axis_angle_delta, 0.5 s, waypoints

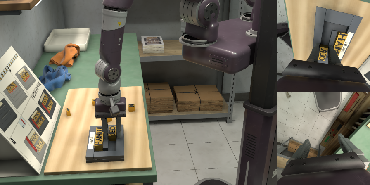R 330 -115 200, 0 0 -100, 0 100 0, 94. L 122 536 47, 0 0 -100, 65 76 0, 32. Base. Camera -659 1137 675, 66 -61 -44, -69 -73 -2

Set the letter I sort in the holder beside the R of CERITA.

right position: 0.0 0.0 0.0; rotation: 0.70 0.71 -0.04 0.1
left position: 0.7 0.1 2.3; rotation: -0.03 0.00 -1.00 2.0
base: 0.0 0.0 0.0
